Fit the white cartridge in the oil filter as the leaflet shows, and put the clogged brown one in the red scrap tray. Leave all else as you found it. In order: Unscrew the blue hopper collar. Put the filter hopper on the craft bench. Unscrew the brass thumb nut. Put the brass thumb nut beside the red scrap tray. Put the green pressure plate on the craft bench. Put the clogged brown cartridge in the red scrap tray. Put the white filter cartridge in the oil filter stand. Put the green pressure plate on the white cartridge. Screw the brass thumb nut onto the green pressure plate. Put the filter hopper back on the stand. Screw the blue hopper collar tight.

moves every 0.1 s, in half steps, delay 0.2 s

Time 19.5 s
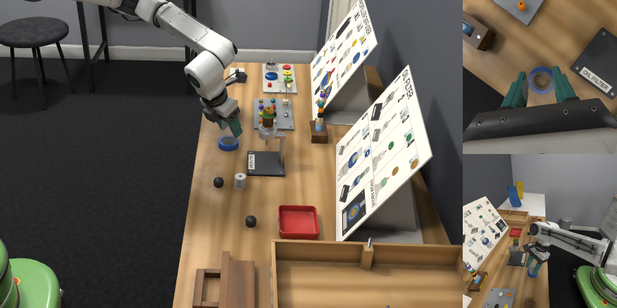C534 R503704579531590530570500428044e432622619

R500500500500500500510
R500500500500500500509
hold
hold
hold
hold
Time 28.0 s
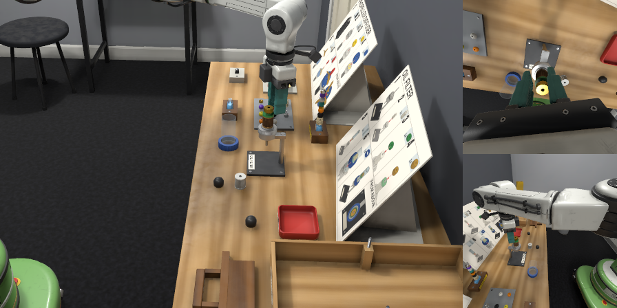C534 R531674555500600500535500406029e461606601

R475500507
R526500525
R558498527
R554498515
R522500492
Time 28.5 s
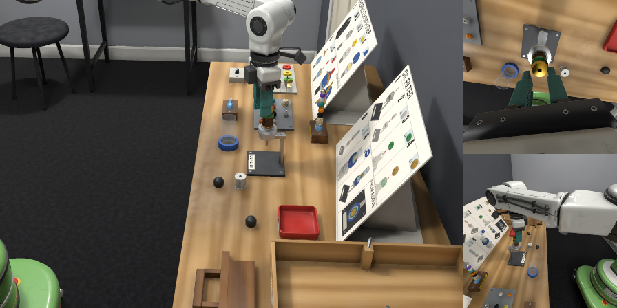C534 R526673555500600500534500406029e460606602

R474500475
R440500471e479500525
R445498486
R475498507
R508500519
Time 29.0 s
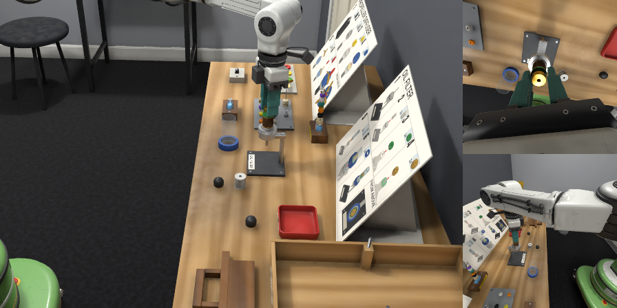C534 R523673553500600500535500406028e459605604

R528500516
R526500510
R514500501
R505500496
hold
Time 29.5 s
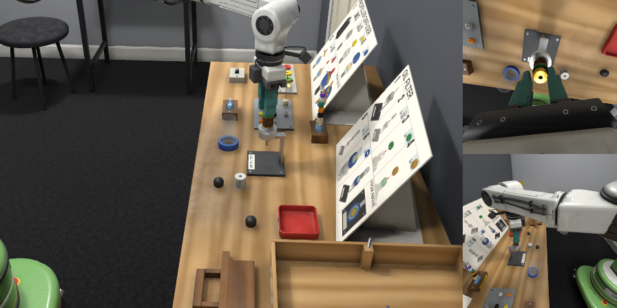C534 R526673555500600499534500406028e460606603

hold
R500498500502500499492
hold
R500498500500500500500
hold
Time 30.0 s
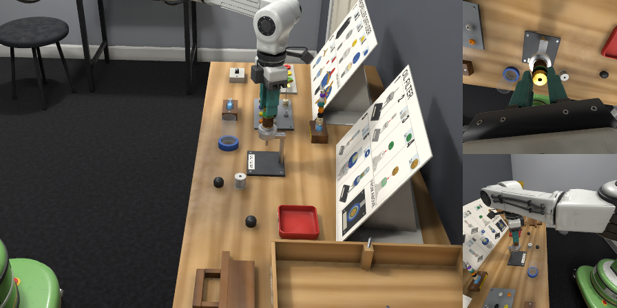C534 R526673555500600500535500406028e460605603

R499500498500492500500
R499500498500454500500
R500500500500418500495e499508498
R498496501500424500500
R498494501500450500500
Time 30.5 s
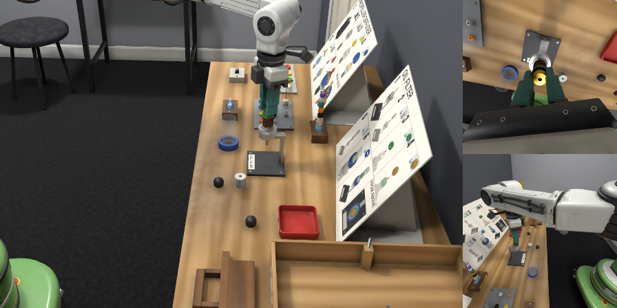C534 R526673554500600500554500416024e460606603

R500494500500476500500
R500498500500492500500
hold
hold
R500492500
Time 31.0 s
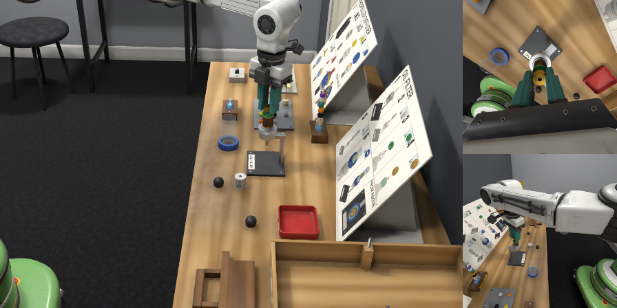C534 R526673555500600500578500437024e460607603

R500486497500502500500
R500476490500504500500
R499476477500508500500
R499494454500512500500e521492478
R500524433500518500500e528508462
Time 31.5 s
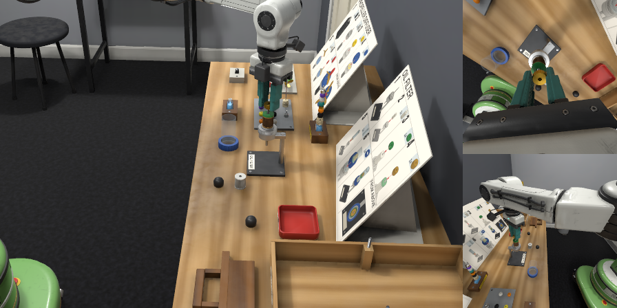C534 R526669552500600500576500435025e461605602

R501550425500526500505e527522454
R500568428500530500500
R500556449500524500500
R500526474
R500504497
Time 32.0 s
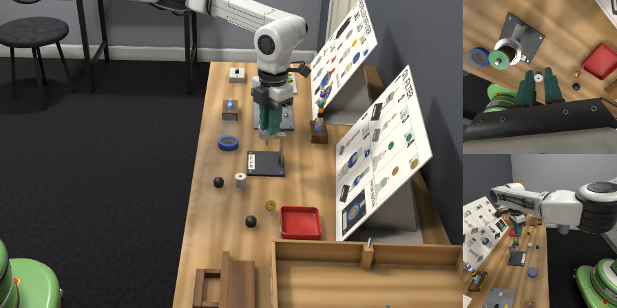C534 R526681535499600500561501421020e467610591

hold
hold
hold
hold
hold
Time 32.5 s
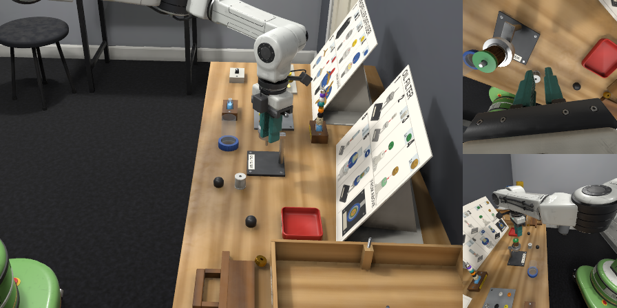C534 R527681535500600500560500420020e467611591

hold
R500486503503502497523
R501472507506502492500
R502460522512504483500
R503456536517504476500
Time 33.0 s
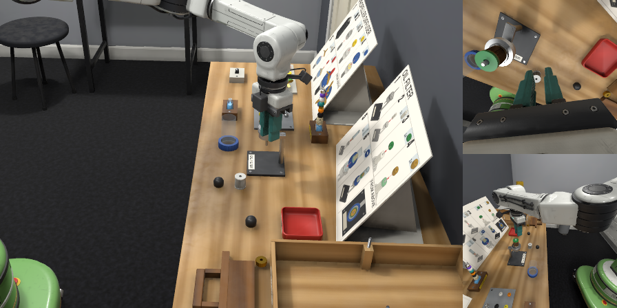C534 R527678536502600502559500420020e467609592

R505458550520506474500
R504468556518506472500
R505482560518506472500e476468540
R504492559518506472500
R502508547515504477500
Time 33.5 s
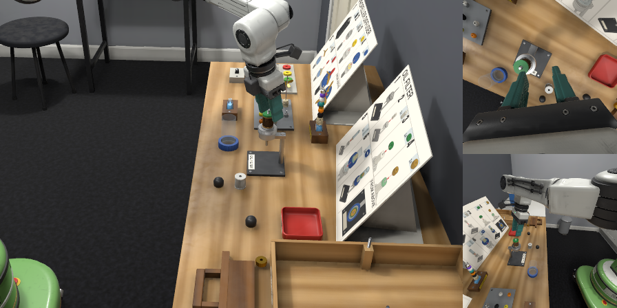C534 R528670548527595517555500417043e462600602

R501522533509502485500
R500524516505502493500
R501516504
R500508500
hold
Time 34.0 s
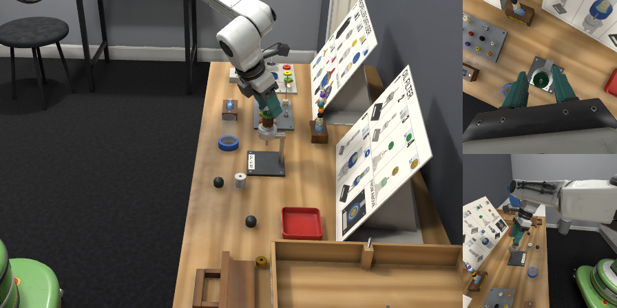C534 R528674556538589524553500415043e458600606

hold
R500500500500500500482
hold
hold
hold
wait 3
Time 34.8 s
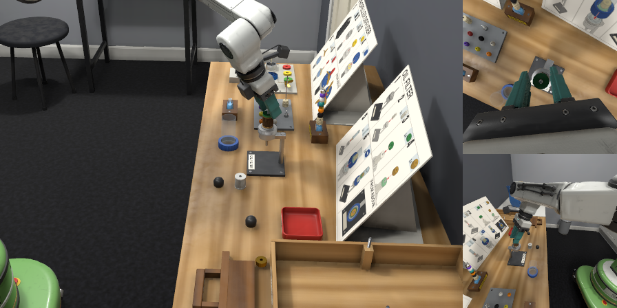C534 R528674556538589524553500415029e458600606

hold
R500498500500500500496
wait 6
R499492498
R499482498
R500468500
R505460496
R518472478500502500500
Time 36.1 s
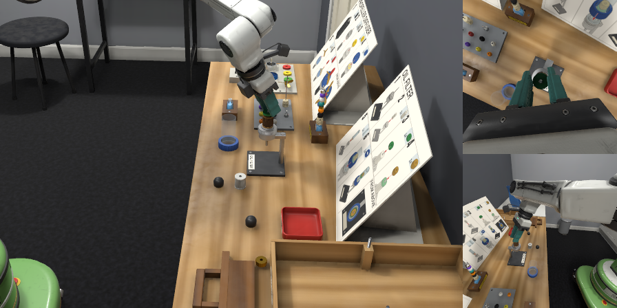C534 R528672556538589524553500415028e458599607

R536496458500504500500
R550530441500506500500
R558556435500510500500
R557576433500512500500
R555582437500512497500e533544427
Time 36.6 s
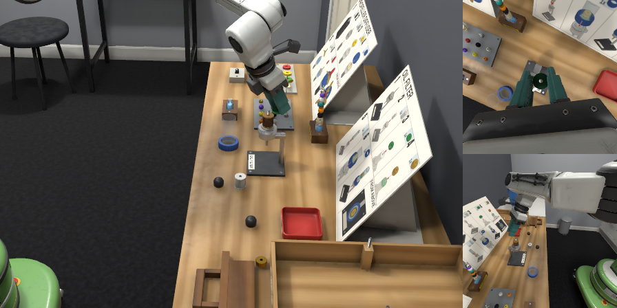C534 R537671546538590523550500414028e467601596

R550590444500512497500e527546426
R544594449499512498500e520552427
R536598458500510500500e511556429
R529598466499510498500e505554434
R516584479499508498500
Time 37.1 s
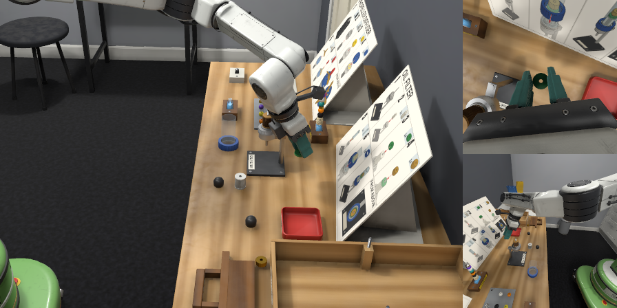C534 R550694531540590519541500409028e473614575

R508564491
R503542497
R502524499
R498510501
hold
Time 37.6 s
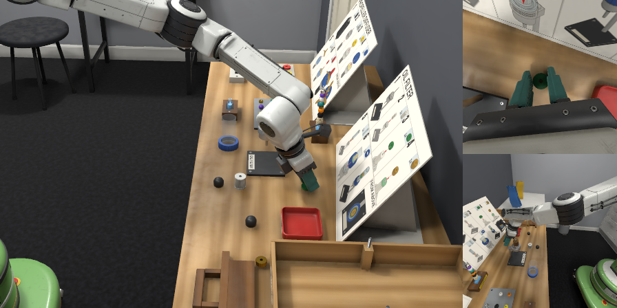C534 R553712528542589517537500407028e473623567

hold
R500500500
R500500500500500500510
hold
hold
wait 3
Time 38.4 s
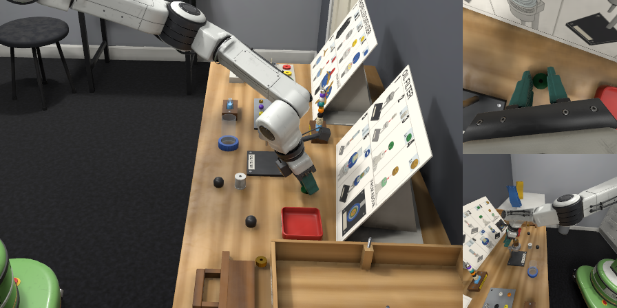C534 R553713528542589517537500407031e473623566

R500496500500500500504
R498482501
R495464504
R487434513500496500500
R479412522500492500500
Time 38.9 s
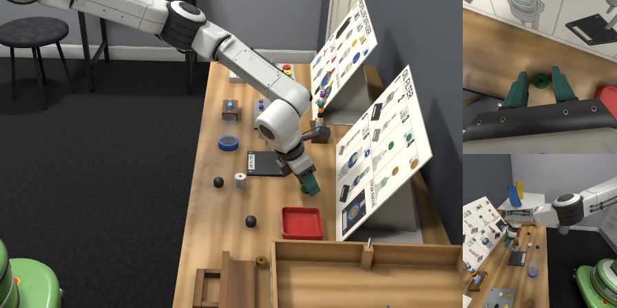C534 R553710528542589517537500407042e473621569

R471398534500490500500e496442568
R462400542500490500500e490438573
R457402548501490502500
R452406552501488502500
R449412557501488502500
